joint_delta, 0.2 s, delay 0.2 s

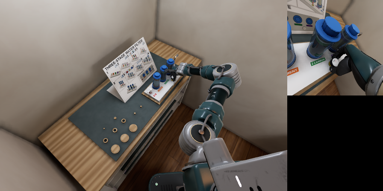R joints 89 131 -128 73 62 -25 63, -39 -779 72, 1 0 -100, -3 -100 0, 28, tips 15 23 125, 24 66 125, 6 67 127, -10 40 66, -22 39 60. Torso joints 766. Base. Camera 241 -22 954, -4 -56 -82, -100 7 0

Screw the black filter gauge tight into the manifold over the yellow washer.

R549482521510404291756483t504533488i497489496m499485493r500500497l501500497 B500500500
